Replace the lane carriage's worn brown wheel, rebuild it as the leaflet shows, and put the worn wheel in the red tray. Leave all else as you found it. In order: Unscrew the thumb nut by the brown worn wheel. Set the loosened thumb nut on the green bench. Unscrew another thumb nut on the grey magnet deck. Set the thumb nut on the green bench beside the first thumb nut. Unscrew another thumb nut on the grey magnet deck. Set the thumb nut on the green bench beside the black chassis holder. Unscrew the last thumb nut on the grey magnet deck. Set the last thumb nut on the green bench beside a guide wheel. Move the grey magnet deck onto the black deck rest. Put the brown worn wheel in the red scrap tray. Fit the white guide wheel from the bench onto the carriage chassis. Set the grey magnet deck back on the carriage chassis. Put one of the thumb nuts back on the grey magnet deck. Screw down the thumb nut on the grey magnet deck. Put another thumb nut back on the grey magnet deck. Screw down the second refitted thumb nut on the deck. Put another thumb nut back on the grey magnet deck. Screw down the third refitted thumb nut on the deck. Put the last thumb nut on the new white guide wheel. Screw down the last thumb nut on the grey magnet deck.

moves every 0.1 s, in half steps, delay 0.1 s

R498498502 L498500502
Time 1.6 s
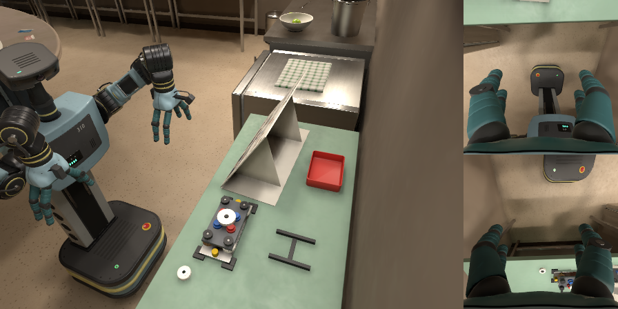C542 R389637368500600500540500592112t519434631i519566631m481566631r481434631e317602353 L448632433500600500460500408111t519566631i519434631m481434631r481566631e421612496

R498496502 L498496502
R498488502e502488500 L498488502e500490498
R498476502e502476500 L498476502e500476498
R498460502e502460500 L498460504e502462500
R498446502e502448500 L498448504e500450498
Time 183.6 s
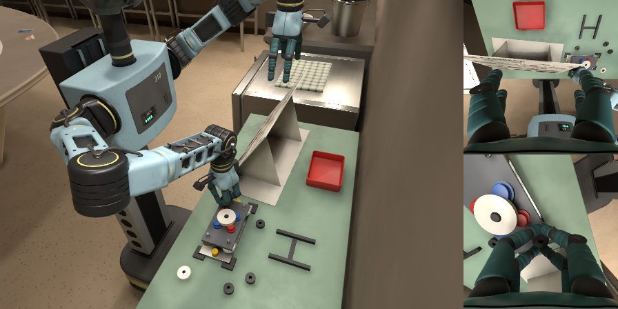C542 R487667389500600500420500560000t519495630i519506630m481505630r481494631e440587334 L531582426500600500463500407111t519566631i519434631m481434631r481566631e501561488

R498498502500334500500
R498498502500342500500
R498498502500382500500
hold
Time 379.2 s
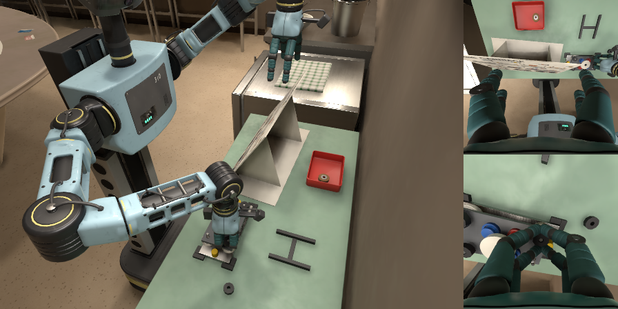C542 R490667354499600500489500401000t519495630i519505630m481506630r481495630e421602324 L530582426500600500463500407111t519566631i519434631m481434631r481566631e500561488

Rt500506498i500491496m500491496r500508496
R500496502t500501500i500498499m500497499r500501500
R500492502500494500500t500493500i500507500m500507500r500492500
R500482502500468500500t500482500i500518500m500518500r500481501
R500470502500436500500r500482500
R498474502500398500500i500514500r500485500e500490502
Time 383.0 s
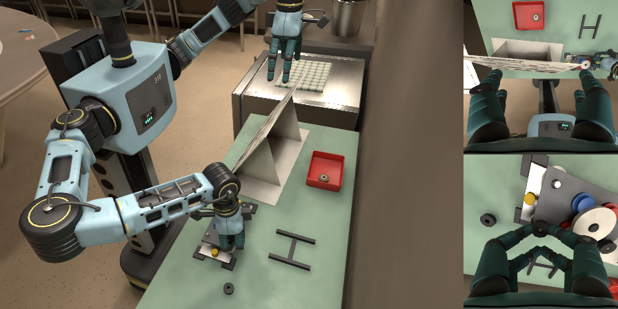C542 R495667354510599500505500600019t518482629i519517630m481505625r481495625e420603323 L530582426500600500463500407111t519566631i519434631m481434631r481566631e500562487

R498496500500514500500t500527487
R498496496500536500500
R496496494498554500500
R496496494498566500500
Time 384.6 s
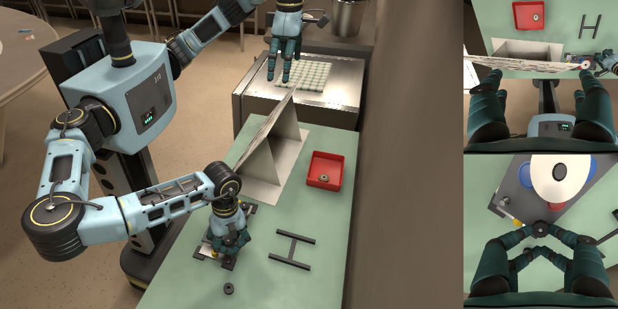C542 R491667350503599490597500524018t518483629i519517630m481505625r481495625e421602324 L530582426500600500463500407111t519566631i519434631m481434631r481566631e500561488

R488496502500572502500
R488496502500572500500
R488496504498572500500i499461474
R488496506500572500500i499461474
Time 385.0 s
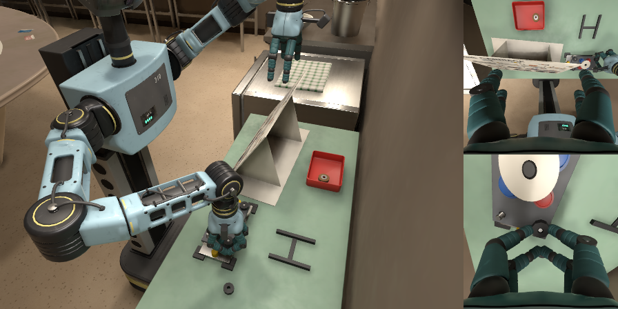C542 R490667350498599490599500486018t518483629i519517630m481505625r481495625e421603324 L530582426500600500463500407111t519566631i519434631m481434631r481566631e500561488

R488496506500572500500i499461474e508494500
R490496506500572500500i499460474e506496502
R490496508500572500500i498460474e506496502
R490496508500572500500t501527487i498461474
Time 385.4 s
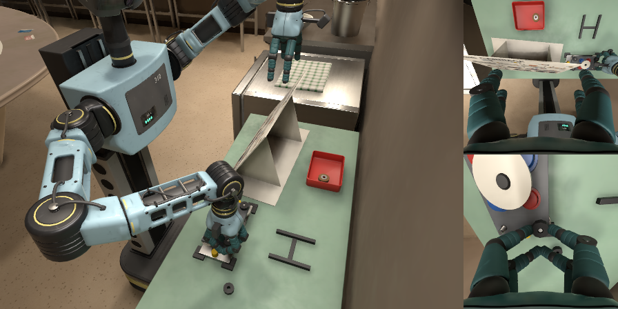C542 R488667350495599491586500450018t518482629i519517630m481505625r481495625e422603324 L530582426500600500463500407111t519566631i519434631m481434631r481566631e500562487

R490496510500572500500i498461474
R492496510500572500500i498461474
R494496510500562500500i498461474
R496496508500548500500i498460474
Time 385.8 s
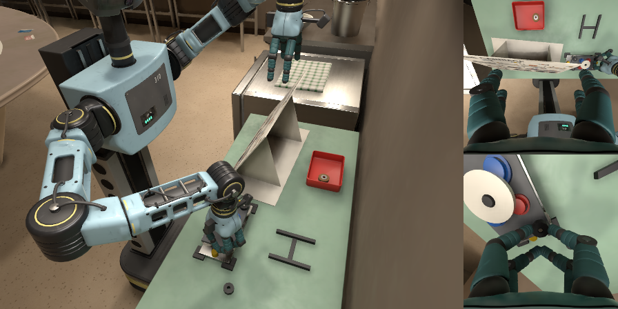C542 R487667352491599493562500421018t519482630i519517630m481505625r481495625e422603324 L530582426500600500463500407111t519566631i519434631m481434631r481566631e500561488

R496496508500536500500i498460474
R498496506500528500500i498460474
R498496506500526500500i498460474
R498496506500524498500i498460474
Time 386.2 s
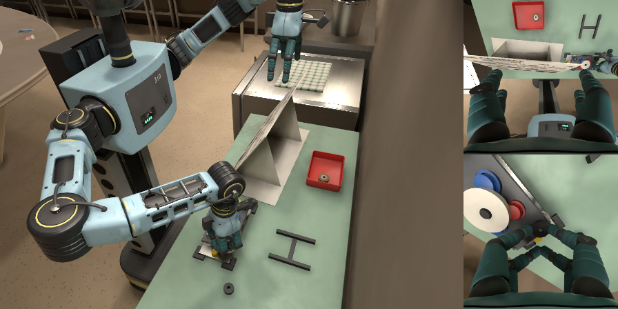C542 R486667352490599495547500412018t519482630i519517630m481505625r481495625e422604324 L530582426500600500463500407111t519566631i519434631m481434631r481566631e500561488

R498496506500524498500i498461474
R498498506500524498500i498460474
R498496506500524500500i498460474
R498496506500524500500i498460474
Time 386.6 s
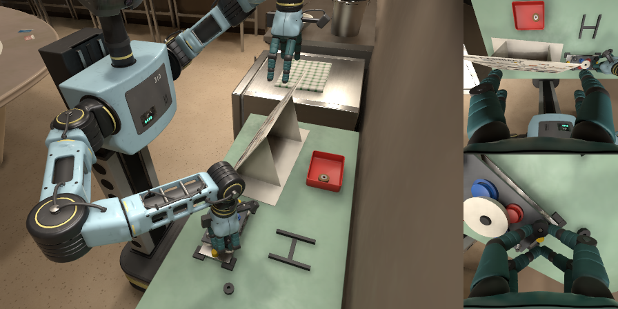C542 R486667353490599496535500406018t519482630i519517630m481505625r481495625e422604324 L530582426500600500463500407111t519566631i519434631m481434631r481566631e500561488

R498496506500524500500i498460474
R498496506500524500500i498460474
R498496506500518500500i498460474
R498496504500512500500i498460474
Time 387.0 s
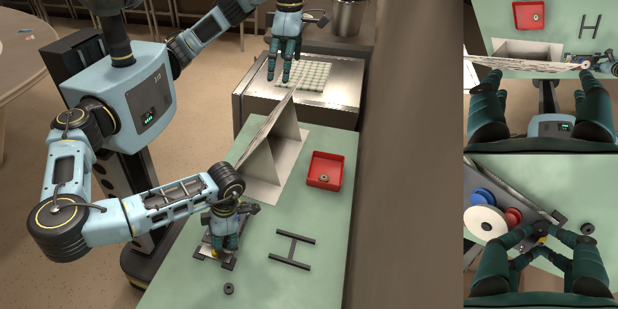C542 R486667353489599498523500403018t519482630i519517630m481505625r481495625e422604324 L530582426500600500463500407111t519566631i519434631m481434631r481566631e500561488

Ri498460474
Ri498460474
Ri498460474
Ri498460474
Ri498460474
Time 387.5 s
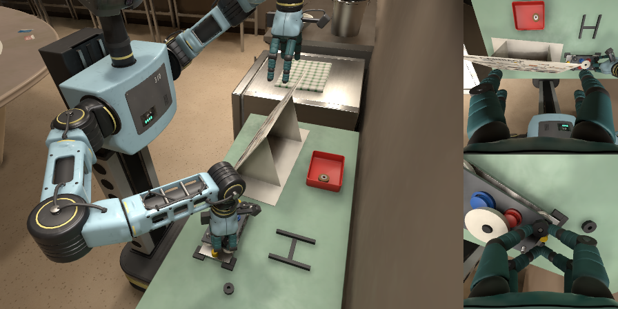C542 R486667353489599498521500402018t519482630i519517630m481505625r481495625e422604324 L530582426500600500463500407111t519566631i519434631m481434631r481566631e500561488

Ri498460474
Ri498460474
Ri498460474
Ri498460474
Ri498460473
Ri498460473
Ri498460473
Ri498460473
Ri498460473
R498494502t500518493i499472486m500483490r500517490
Rt500504499i500493498m500496498r500504498
R498492502t500499500i500502500m500501500r500499500
Rt500497500i500503500m500503500r500497500
R500488502500492498500t500496500i500504500m500504500r500496500
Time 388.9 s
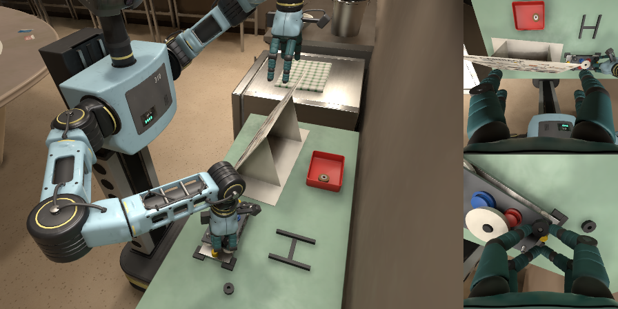C542 R486667353489599498521500402024t519480630i519520630m481507626r481493626e422604324 L530582426500600500463500407111t519566631i519434631m481434631r481566631e500561488

R500478498500468500500e504488500
R502472494500438500500t500499500m500504501r500496501e502486498
R504474488500404500500t500499500m500509503r500491503e500486500
R508482488500378500500i500502500m500511504r500489504e500490500
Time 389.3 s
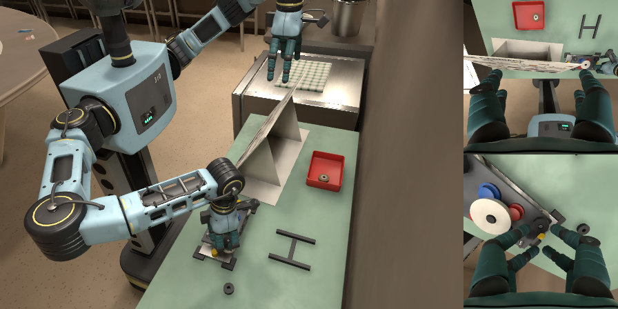C542 R486663352490599495545500411029t519477630i519522630m481512627r481488627e422602324 L530582426500600500463500407111t519566631i519434631m481434631r481566631e500561488

R512490488500360500500t500499501m500511504r500489504e500492500
R516494491500352500500t500499501m500508503r500492503e500494500
R518496493500348500500i500501501e500496500
R520498497498346500500m500503501r500497501e500500500
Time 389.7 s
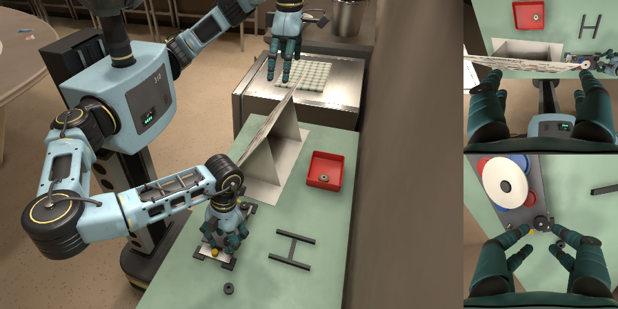C542 R489662350496599491594500466032t519476631i519524631m481522631r481478631e421601324 L530582426500600500463500407111t519566631i519434631m481434631r481566631e500562487

R520498501500346500500r500498500e498498500
R520498505500346500500
R520498511500346500500m500501500
R517496515500344500500
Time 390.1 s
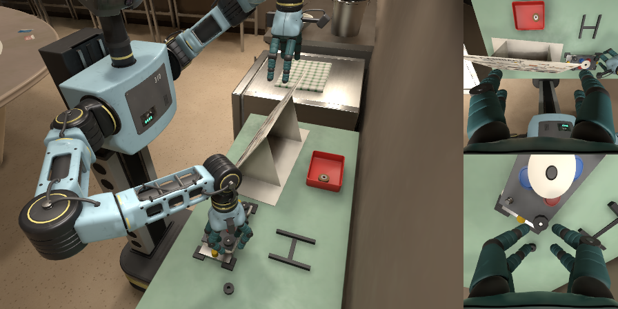C542 R492662350504600491589500545032t519476631i519525631m481524631r481476631e420601323 L530582426500600500463500407111t519566631i519434631m481434631r481566631e500561488

R513498518500340500500
R509500520500342500500e496502502
R505506522500354498500e498500500
R503512520500372498500
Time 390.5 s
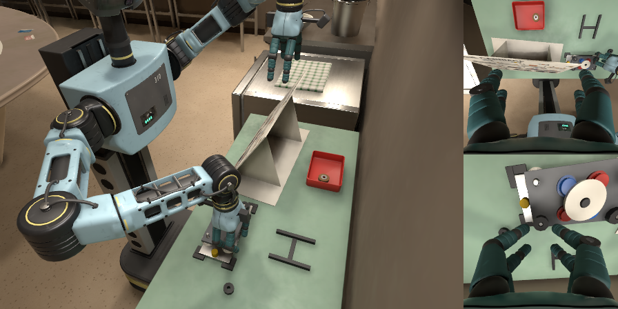C542 R494662353509600497528500596032t519476631i519525631m481524631r481476631e420601323 L530582426500600500463500407111t519566631i519434631m481434631r481566631e500562487

R499524516500400498500
R500528512500428500500
R498522508500458500500
hold
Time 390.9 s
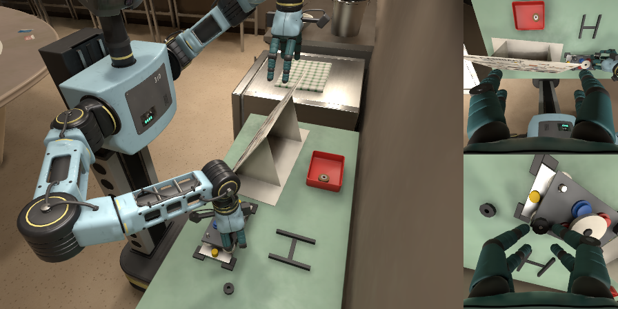C542 R495666355510600502482500598032t519476631i519525631m481524631r481476631e420603323 L530582426500600500463500407111t519566631i519434631m481434631r481566631e500561487

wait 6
R500500502
hold
hold
hold
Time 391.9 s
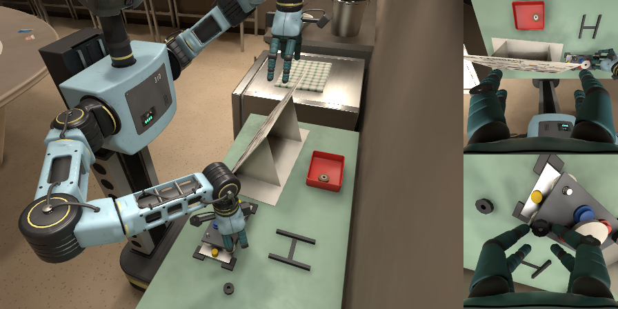C542 R495667355510600502479500598032t519476631i519525631m481524631r481476631e420603323 L530582426500600500463500407111t519566631i519434631m481434631r481566631e500561487

Rt500503500i500497500m500498500r500502500
R498500502t500506500i500494500m500490500r500510500
hold
Rt500506500i500494500m500495500r500505500
Rt500501500i500494500m500496500r500504500
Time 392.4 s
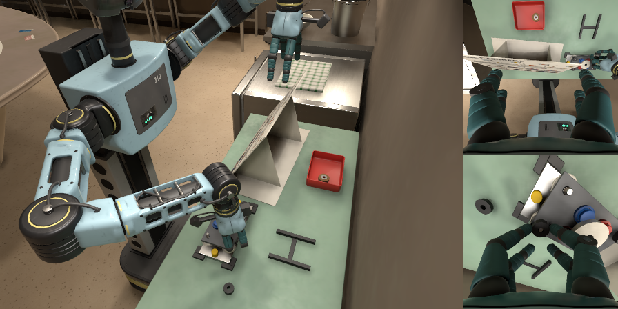C542 R495667355510599502479500598023t519481632i519520632m481516631r481484631e420603323 L530582426500600500463500407111t519566631i519434631m481434631r481566631e500561487

Rt500509497i500487496m500489496r500511496
Rt500519491i500471485m500473486r500526486
Rt500527486i500462476m500466478r500534478
Rt499524488i500465479m500476484r500524484
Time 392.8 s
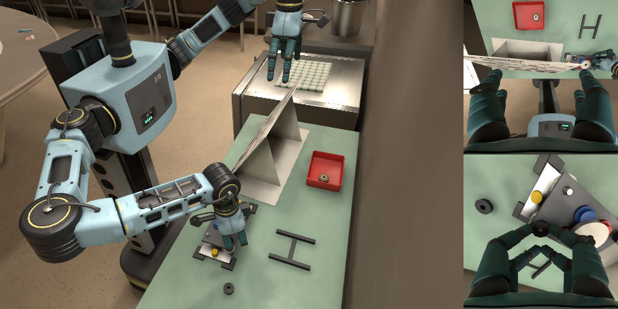C542 R495667355510600502479500598019t519483631i519518631m481505627r481495627e420603323 L530582426500600500463500407111t519566631i519434631m481434631r481566631e500561487

Rt499522489i500467480m500479486r500520487
Ri500467481m500480487
R498498500498516500500t500522490
R500496496498536500500t500522489i500466480m500479486r500521486
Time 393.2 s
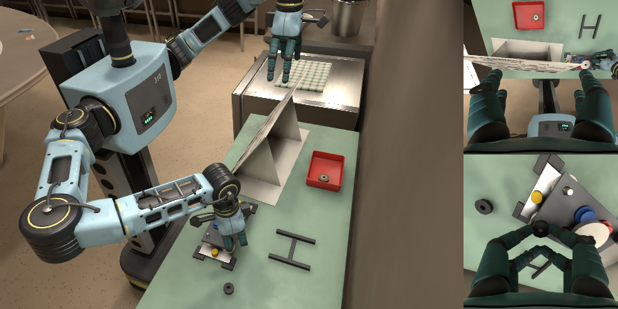C542 R494667355510599502480500598019t518483630i519518631m481505627r481495627e419603323 L530582426500600500463500407111t519566631i519434631m481434631r481566631e500561488

R500496494500556500500
R498496492500566500500
R498498492500570500500
R496498492498572500500t501523489i500465479m500478486r500522486e504496500
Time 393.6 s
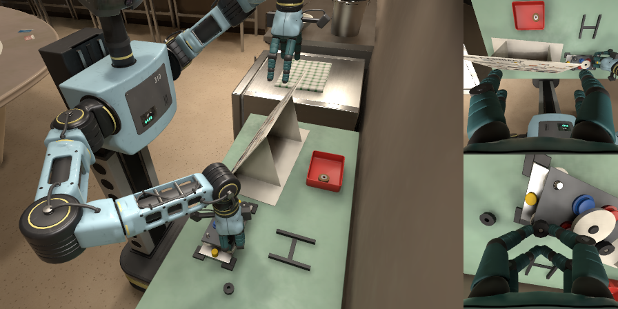C542 R494667354510600499511500599018t518483630i519518631m481505627r481495627e420603323 L530582426500600500463500407111t519566631i519434631m481434631r481566631e500561488

R496498492498572500500e508496502
R496496492498572500500e508496502
R494496492500572500500e506494500
R492498494500572500500
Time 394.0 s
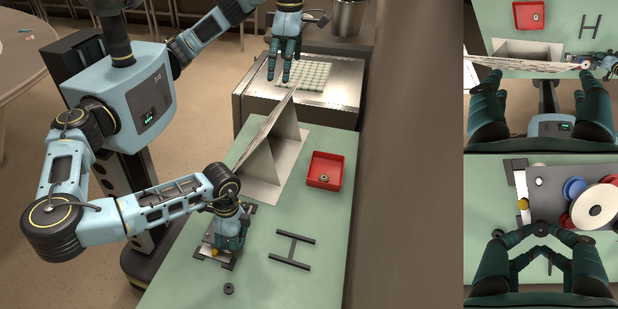C542 R494667352509599495548500588018t519483630i519518631m481505627r481495627e420603323 L530582426500600500463500407111t519566631i519434631m481434631r481566631e500562487

R492498494500572500500
R492498494498572500500
R492496496498572500500
R490496496498572500500
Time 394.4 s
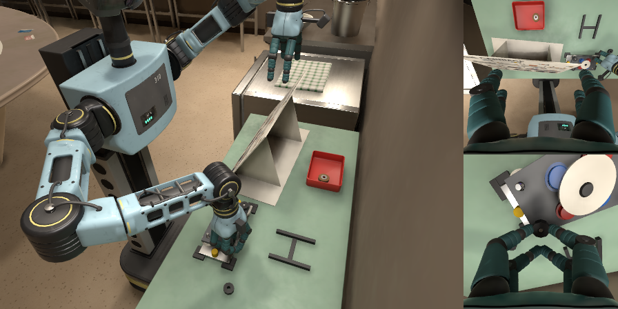C542 R493667351506599492577500564018t519483630i519517631m481505627r481495627e420603323 L530582426500600500463500407111t519566631i519434631m481434631r481566631e500562487

R490498496500572500500
R490498498500572500500
R490498498500562500500
R492496500500550500500
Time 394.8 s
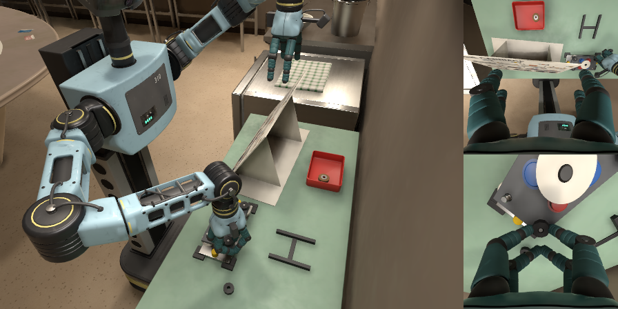C542 R492667350503599490595500532018t518483630i519517631m481505627r481495627e421603324 L530582426500600500463500407111t519566631i519434631m481434631r481566631e500562487

R494496500500538500500
R498498502500500500500
hold
hold
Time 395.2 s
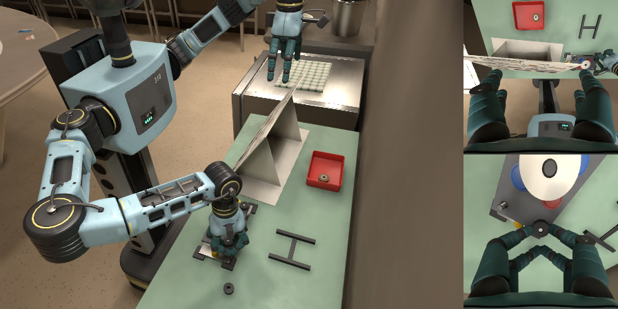C542 R491667350503599490597500524018t518483630i519517631m481505627r481495627e421604324 L530582426500600500463500407111t519566631i519434631m481434631r481566631e500562487

hold
Ri499465479
Rt501522490i499465479
R496498502500512500500i499465479
R494496502500528500500i498465479
